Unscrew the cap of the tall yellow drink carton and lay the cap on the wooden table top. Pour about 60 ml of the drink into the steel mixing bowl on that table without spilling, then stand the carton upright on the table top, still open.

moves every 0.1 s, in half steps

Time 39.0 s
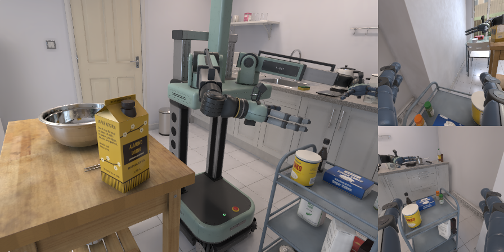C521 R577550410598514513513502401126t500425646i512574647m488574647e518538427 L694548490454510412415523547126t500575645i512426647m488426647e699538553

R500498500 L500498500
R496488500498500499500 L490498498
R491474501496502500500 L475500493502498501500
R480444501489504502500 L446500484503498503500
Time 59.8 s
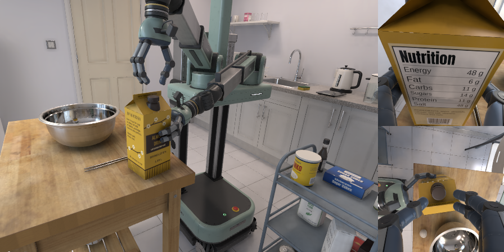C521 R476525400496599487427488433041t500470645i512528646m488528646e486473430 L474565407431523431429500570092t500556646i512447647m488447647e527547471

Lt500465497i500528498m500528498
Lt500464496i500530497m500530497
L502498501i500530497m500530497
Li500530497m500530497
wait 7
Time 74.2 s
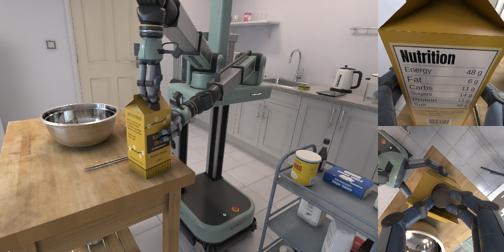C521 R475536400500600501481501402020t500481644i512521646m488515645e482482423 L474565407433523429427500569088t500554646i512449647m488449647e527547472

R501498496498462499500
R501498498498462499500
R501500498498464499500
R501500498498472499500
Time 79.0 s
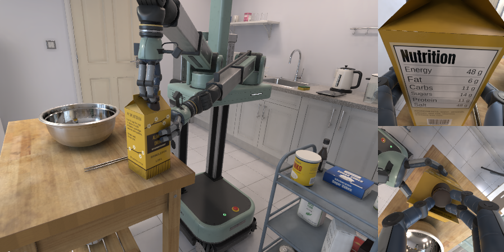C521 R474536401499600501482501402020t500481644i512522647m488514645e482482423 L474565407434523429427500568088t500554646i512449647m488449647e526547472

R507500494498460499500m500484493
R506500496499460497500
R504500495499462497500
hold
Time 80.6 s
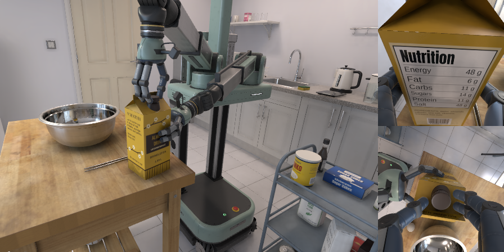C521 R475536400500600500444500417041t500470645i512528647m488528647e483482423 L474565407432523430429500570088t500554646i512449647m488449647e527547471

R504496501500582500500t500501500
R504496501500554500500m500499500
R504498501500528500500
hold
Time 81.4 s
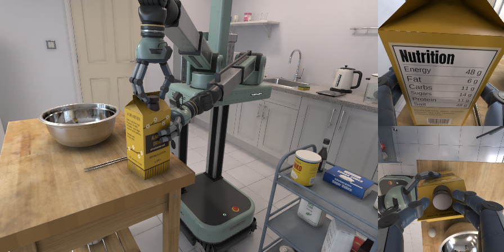C521 R476536400500600500422500438034t500474645i512525647m488526646e483482423 L473565407432523431429500570088t500554646i512448647m488448647e527547471

Rt500512500i500487500m500488500
R501498503500496500500t500501500i500500499m500499500
R501498503500484500500t500511495i500491496m500493497
R502500501500470500500t500525487i500481491m500483492
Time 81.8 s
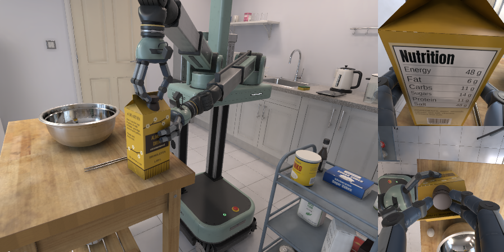C521 R476536400500600500425500434024t500480645i512521646m488521646e483482423 L473565407432523431429500570088t500554646i512449647m488449647e527547471

R502498501500460500500t500526486i500479491m500481492
R500496500500454500500t500524489i500479493m500482494
R500496500498450499500t500527487i500477491m500480493
R501496498498452499500t500530485i500474490m500478492
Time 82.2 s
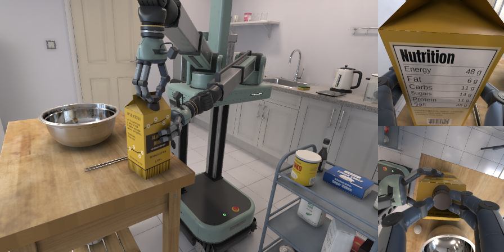C521 R475536400500600500443500418022t500480644i512521646m488519646e483483423 L474565407432523430429500570088t500554646i512449647m488449647e527547471

R501496498500464500500t500533482i500471487m500476490
hold
hold
Rm500478490
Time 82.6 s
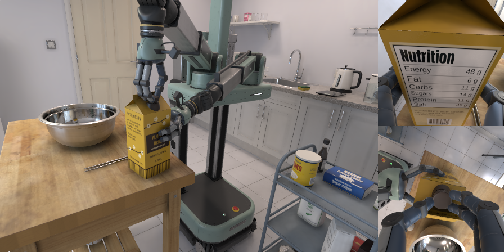C521 R475536401500600501452501412022t500480644i512521646m488518646e483482423 L474565407432523430428500570088t500554646i512449647m488449647e527547472

hold
hold
R501498496498484499500
R501498498498470499500
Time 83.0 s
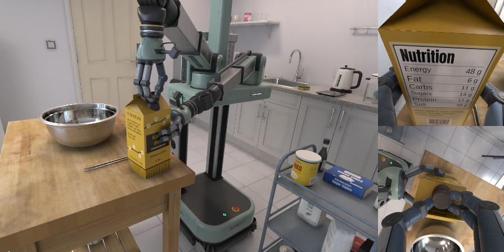C521 R475536401500600500455501411022t500480644i512521646m488517645e483482423 L474565407432523430428500570088t500554646i512448647m488449647e527547472

R499498497498458499500
R501498498499456502500
R501498496499456502500i500470487m500481492
R501498496500458500500
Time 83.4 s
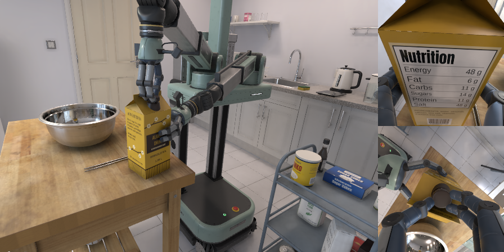C521 R475536401500600500477500403020t500481644i512521646m488515645e482482423 L474565407432523430428500569088t500554646i512448647m488448647e527547472

R502498494500460500500
R504498495500462500500i500469486m500482492
R504498495498468499500
hold
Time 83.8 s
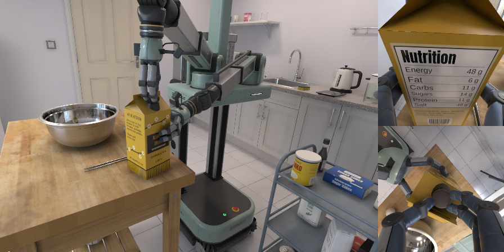C521 R475536400499600501490501401021t500481644i512521646m488516645e483482422 L473565407434522428426500567088t500554646i512449646m488449646e526547472

hold
hold
hold
R505498498497494497500t500517493i500484494m500490496
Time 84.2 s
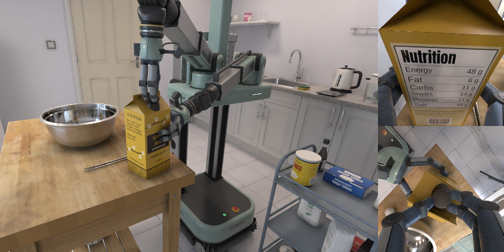C521 R475536400499600501490501400021t500481644i512521646m488516645e483482422 L473565407435522428426500567088t500554646i512449647m488449646e525547473

R505498498497502497500t500501500i500499500m500499500
R505498498497508497500t500498500i500502500m500502500
R505498498498514499500t500497500i500504500m500504500
R504500500498532499500t500495500i500507500m500510500
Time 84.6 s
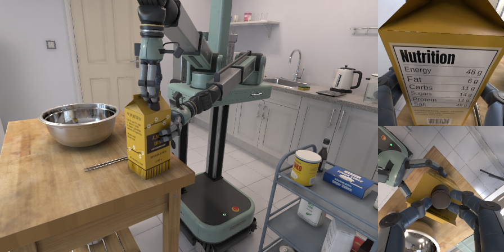C521 R475536400500600500483500401028t500476645i512524647m488519646e483482423 L474565407433523429427500569088t500554646i512449647m488449647e526547472

R504498501500552500500t500494500i500505500m500510500
R504498501500574500500t500494500
R504498501500590500500t500498500m500503500
R504498501500592500500
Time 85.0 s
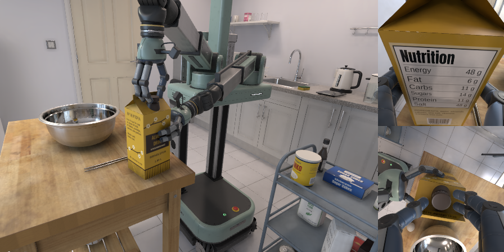C521 R475536400500600500445500417040t500471645i512528647m488528646e483482423 L474565407432523431429500570088t500554646i512449647m488449647e527547471

R504498501500582500500m500500501
R504498501500556500500
hold
hold
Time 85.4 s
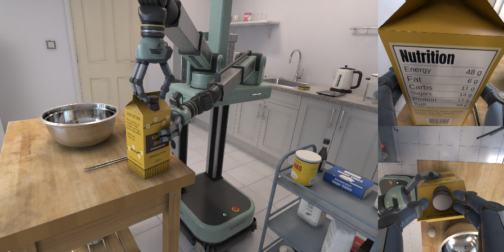C521 R476536400500600500422500437040t500471645i512528647m488528647e483482423 L473565407431523431429500570088t500554646i512449647m488449647e527547471

R501498503m500499500
hold
hold
Rt500511501i500488500m500487500
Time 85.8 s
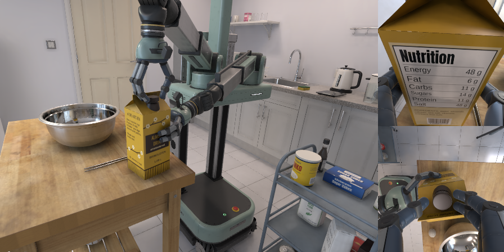C521 R476536400500600500422500438039t500472645i512527647m488528647e483482423 L473565407431523431429500570088t500554646i512448647m488448647e527547471

hold
R501500503500498500500t500512500i500488500m500488500
R501500503500496500500t500507497i500494498m500495498
R501500503500484500500t500521489i500484493m500485493
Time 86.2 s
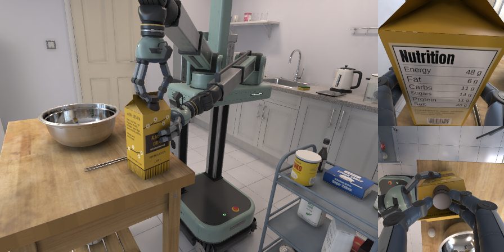C521 R476536400500600500423500437025t500479646i512521647m488520647e483482423 L473565407432522431429500570088t500554646i512448647m488448647e527547471

R501500503500470500500t500532481i500475487m500476488
R502498501500458500500t500529484i500476489m500477490
R502496501500454500500t500523489i500480492m500483493
R500496500500452500500t500524488i500479492m500482493
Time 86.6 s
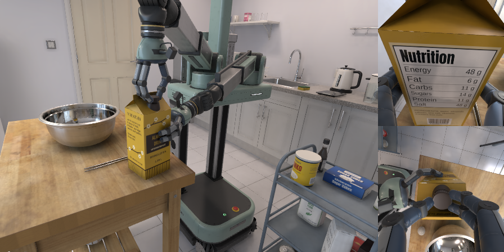C521 R475536400500600500438500422022t500480644i512521646m488518645e483483423 L474565407432523430428500570088t500554646i512448647m488449647e527547471

R501496498500452500500t500528485i500476489m500480491
R503496497500464500500t500531483i500473488m500479491
hold
Ri500472487
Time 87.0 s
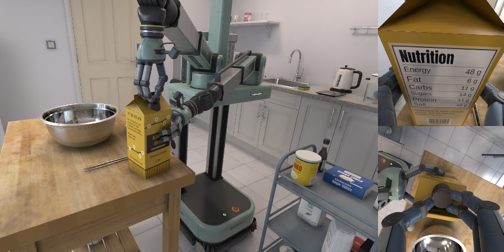C521 R475536401500600501452501412020t500481644i512522646m488515645e483483423 L474565407432523430428500570088t500553646i512448647m488448647e527547471

R503496497m500483492
hold
hold
R503496497498484499500
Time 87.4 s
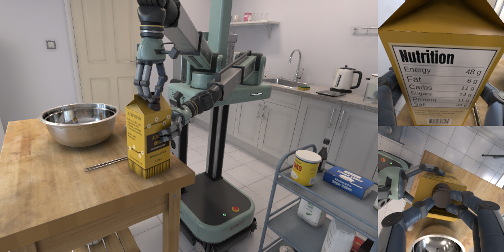C521 R475536401500600501453501412020t500481644i512522646m488515645e483483423 L474565407432523430428499570088t500553646i512448647m488449647e527547471

R501496496498470499500
R501496496498460499500
R501496496499456502500
R501496496499456502500t500529484i500470486m500485494
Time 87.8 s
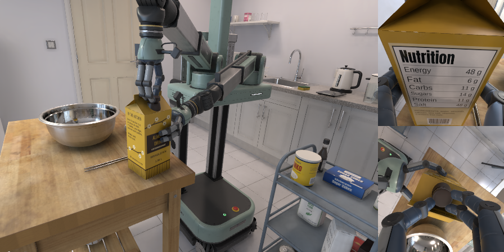C521 R475536401500600500471500404019t500482643i512523646m488514644e482483423 L474565407432523430428499569088t500554646i512448647m488448647e527547471

R504496495499456502500
R507496494498454499500
R506496496499454497500
R503496497499464497500
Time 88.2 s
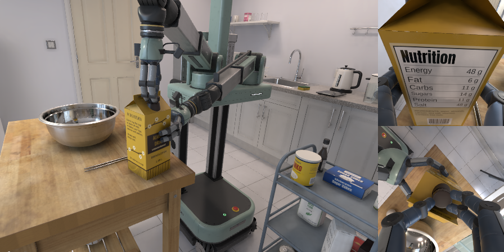C521 R475536400499600501489501401020t500482643i512522646m488516646e483482423 L474565407434522428426500568088t500554646i512448646m488448646e526547472

Rm500482491
hold
hold
hold
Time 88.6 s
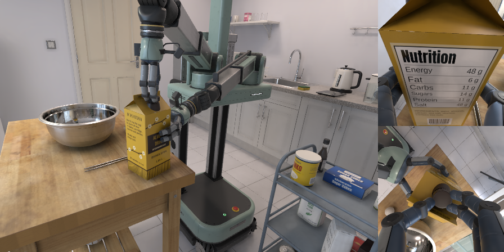C521 R475536400499600501491501400020t500482643i512522646m488516646e483482422 L474565407435522427425500567088t500554646i512448646m488448646e525547473

R503498497497496497500t500515494i500484494m500491496
R503498497496508499500t500501500i500499500m500500501
R505498498496516499500t500498500i500502500m500502500
R505498498496520499500t500497500i500505500m500505500
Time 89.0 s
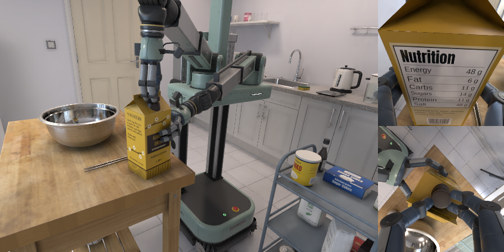C521 R475536400499600501484501401025t500478644i512523646m488517646e483482422 L474565407434522429427500568088t500554646i512448647m488448647e526547472

R504498500498534499500t500495500i500506500m500510500
R504498500498552499500t500494500i500503500m500511500
R504496501498572499500t500493501
R504496501498586499500t500497501m500503500
